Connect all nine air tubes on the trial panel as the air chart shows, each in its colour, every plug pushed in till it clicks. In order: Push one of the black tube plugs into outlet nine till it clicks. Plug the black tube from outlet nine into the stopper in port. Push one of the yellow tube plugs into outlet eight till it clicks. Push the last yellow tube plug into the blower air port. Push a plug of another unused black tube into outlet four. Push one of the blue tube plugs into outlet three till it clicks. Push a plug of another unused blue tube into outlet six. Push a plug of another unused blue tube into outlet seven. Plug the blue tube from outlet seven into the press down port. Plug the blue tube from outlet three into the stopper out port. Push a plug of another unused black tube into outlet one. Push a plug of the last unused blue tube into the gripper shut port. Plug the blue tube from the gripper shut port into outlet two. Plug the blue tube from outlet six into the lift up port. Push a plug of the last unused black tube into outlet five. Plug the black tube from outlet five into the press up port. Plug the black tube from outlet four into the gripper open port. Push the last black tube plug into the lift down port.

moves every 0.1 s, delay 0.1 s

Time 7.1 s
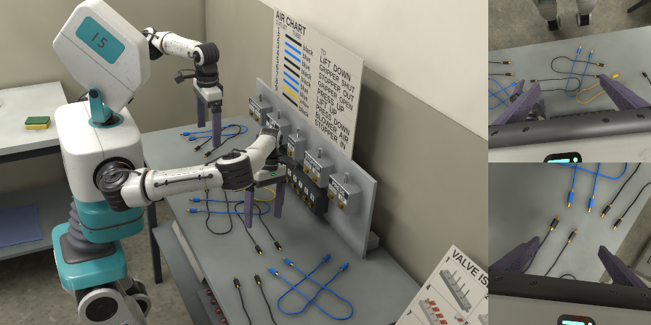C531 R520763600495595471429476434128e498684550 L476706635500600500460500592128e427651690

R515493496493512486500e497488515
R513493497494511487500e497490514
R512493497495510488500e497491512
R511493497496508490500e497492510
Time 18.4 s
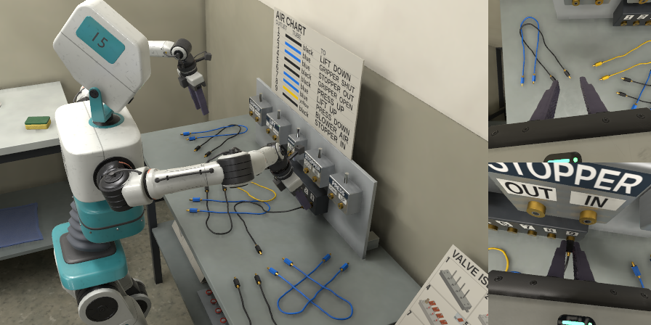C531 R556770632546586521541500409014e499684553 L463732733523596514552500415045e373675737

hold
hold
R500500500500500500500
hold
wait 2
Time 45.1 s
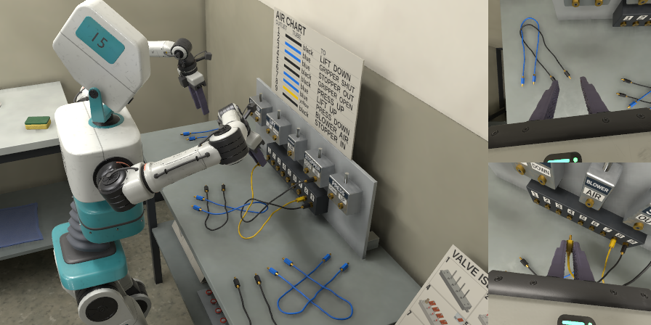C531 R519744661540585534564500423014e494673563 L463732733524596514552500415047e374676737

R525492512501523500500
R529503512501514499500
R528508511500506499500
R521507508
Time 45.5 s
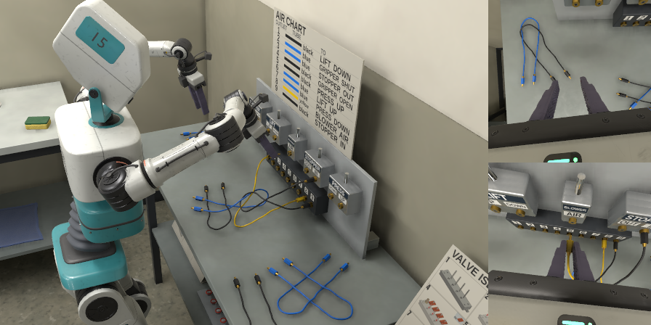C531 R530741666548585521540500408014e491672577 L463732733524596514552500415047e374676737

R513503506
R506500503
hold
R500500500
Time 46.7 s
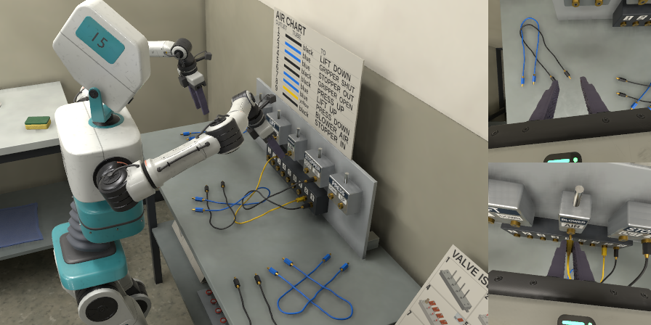C531 R535743668549585521539500408014e491675581 L463732733524596514552500415047e373676737

R505500503
R507500503
R509500504
R510501504
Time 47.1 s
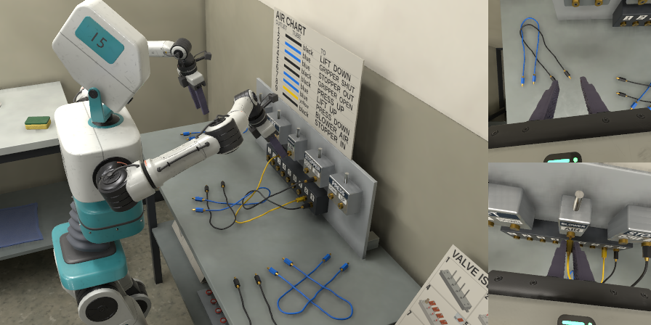C531 R537742669548585521539500408014e491676582 L463732733524596514552500415047e373676737

R510501504
R511501504
R511501504
hold
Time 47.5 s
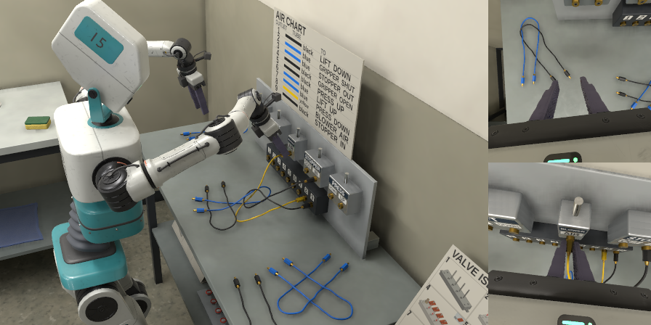C531 R539742670547586520539500408014e490678584 L462732733524596514552500415047e373676737

hold
R503501501
R499501499
R498501499
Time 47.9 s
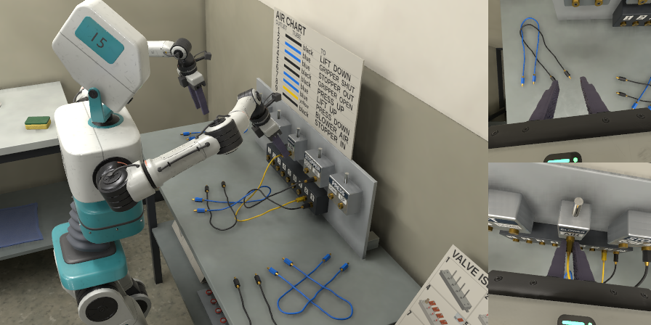C531 R539742670548585521539500408014e490678584 L463732733524596514552500415047e373676737

R498501499
R498501499
hold
R500500500500500500500
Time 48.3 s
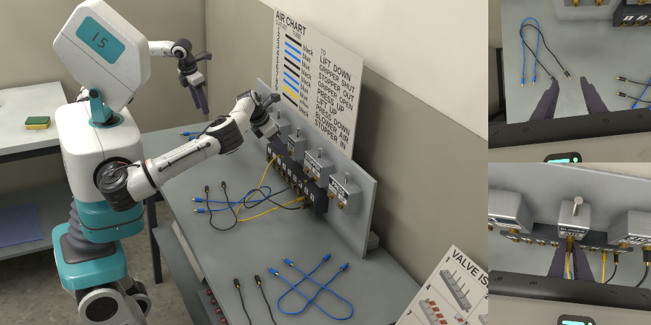C531 R539742670549585521539500408014e491677583 L463732733524596514552500415047e374676737

hold
hold
hold
R500500500500500500511
R499500500
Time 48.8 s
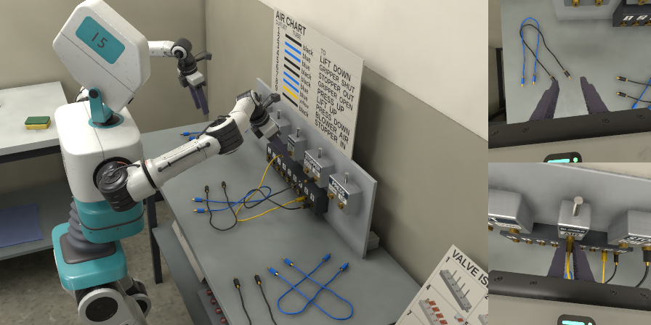C531 R539742670549584521539500408014e491677583 L463732733524596514552500415047e373676737

R499501499
hold
hold
R500500500
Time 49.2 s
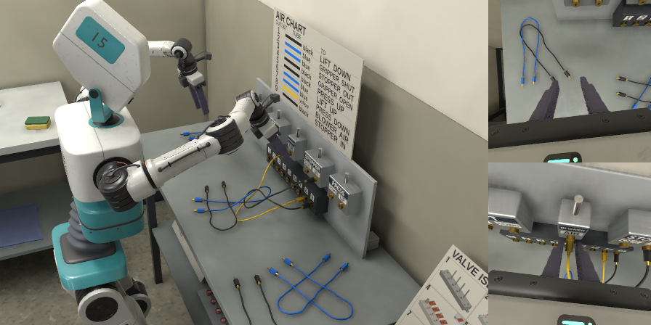C531 R539743670549584521540500408025e491677582 L463732733524596514552500415047e373676737

hold
hold
hold
L502504495500498500500
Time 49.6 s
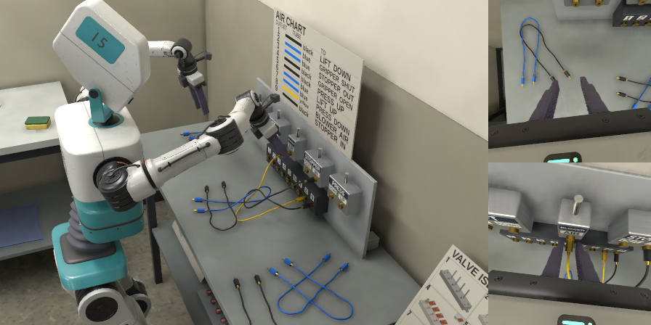C531 R539743670549584521539500408025e491677582 L463732733524596514552500415047e373676737

R500499500 L505509487501495499500
R497494498 L510516476502489498500
R491486494 L514522466502483497500
R487479479499501501500 L515525462503478496500
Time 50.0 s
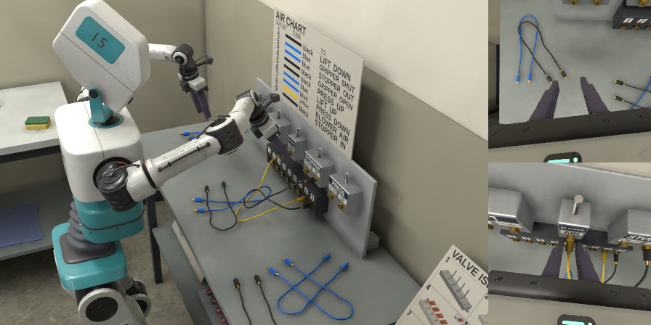C531 R538742670549584521539500408025e491676582 L465736727524596518560500420047e377675737

R485476460499501502500 L515525462504475496500e546481482
R488481445499502504500 L515524462504474496500e553481475
R493489436498502505504 L515524462504473496500e558486469
R496496434498502506500 L514525463505472497500e561493463
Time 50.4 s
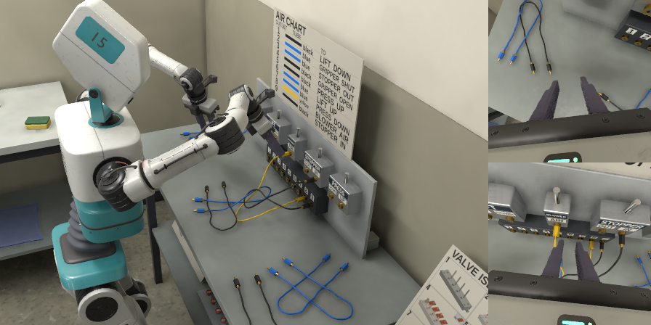C531 R533733654547586520538500407025e492669566 L472747711520593532584501446047e398667730

R498499434497503507510 L514526464505472497500e560500457
R499501433497504508500 L515527463505474498500
R499502433497504508507 L514528464505475499500
R499502433497503507500 L513529467504480499500
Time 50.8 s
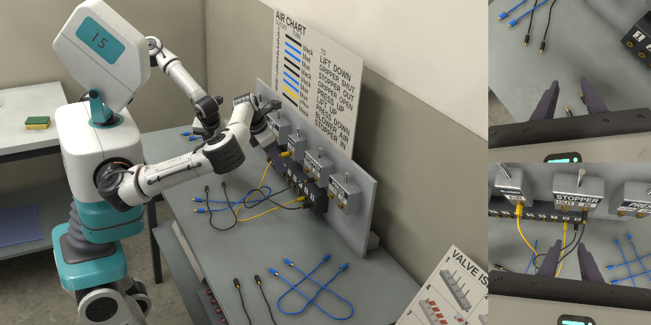C531 R533731626540590516534501406035e492668541 L479758695506589545599501484047e425667712

R499502433497503507503e485509451 L511529473503485499500
R498501434497503507500e482510454 L506524484502491499500
R498501435498503507500e480513457 L502517493
R499502441498502505500 L501509499
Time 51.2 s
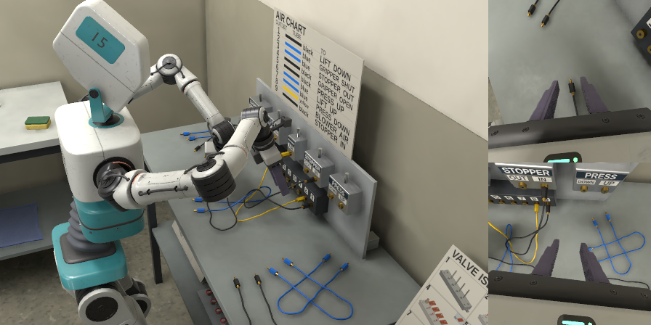C531 R533732597532594511530501405045e486673519 L484770684495586550600501509047e440676697

R499501450498502504500 L501503500
R500501463 L500501501500500500500
R500501477
R500501489
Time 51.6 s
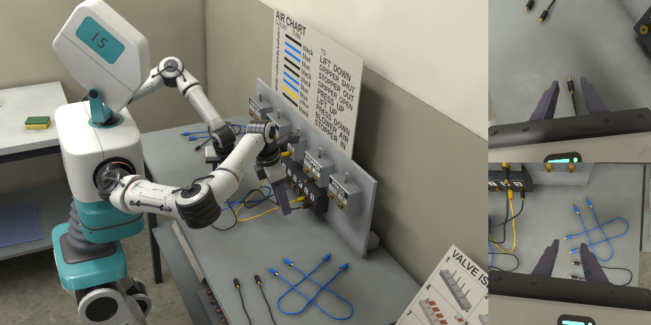C531 R533732575527596509527501404045e479680505 L484773683495586550600500509047e441678696

hold
hold
R500500500 L501506500500499500476
L501513500500498500500
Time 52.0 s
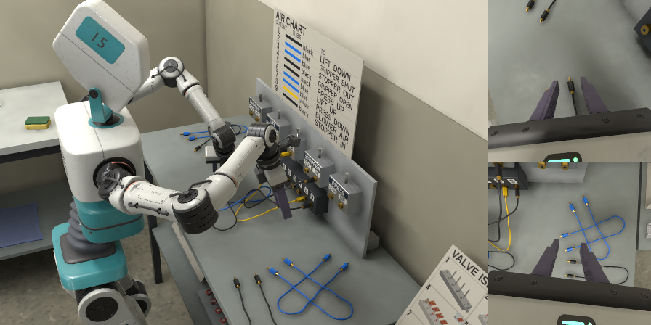C531 R533732572527596508527501404045e478681503 L484773683495586550600500509047e441678696

L500520500500498500500
L501523500500497499500
L500520500
L500512500
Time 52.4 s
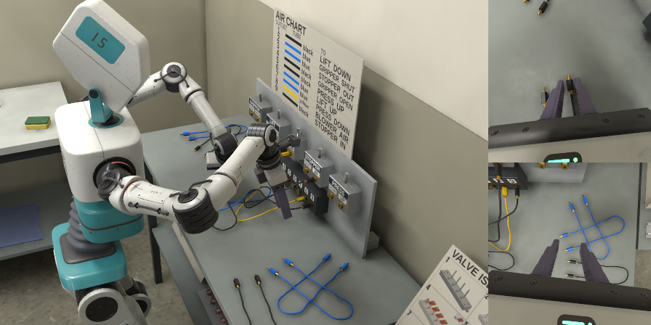C531 R533732572527596508527501404045e478681503 L484781684494586550599500513023e443683695

L500505500
hold
hold
L500500500500500500477
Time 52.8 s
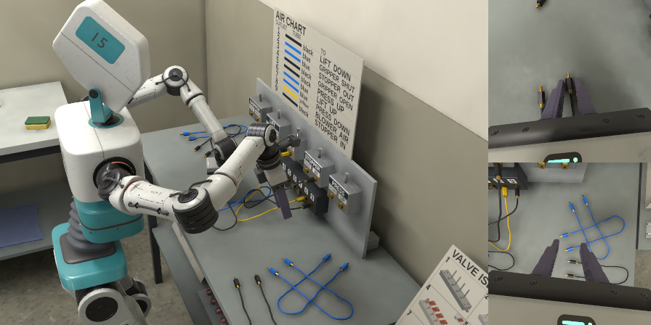C531 R533732572527596508527501404045e478681503 L484784684494586550599499513023e444685695

hold
hold
hold
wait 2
L500491500
